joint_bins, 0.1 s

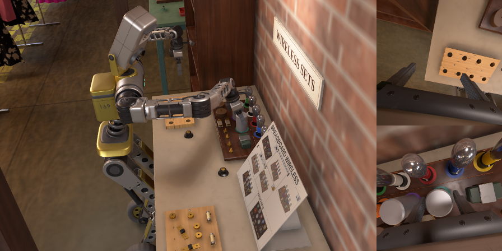R joints 93 14 -103 77 -104 71 -112, 565 -34 91, 35 0 -94, 0 -100 0, 66. L joints 108 93 -91 128 -80 104 -143, 290 370 192, 0 0 -100, 0 -100 0, 110. Torso joints 373. Base. Camera 241 -1636 1216, 3 82 -58, 99 -9 -7

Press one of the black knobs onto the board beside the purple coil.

135 131 132 132 133 134 126 153 128 128 128 128 128 128 128 255 128 128 128 128
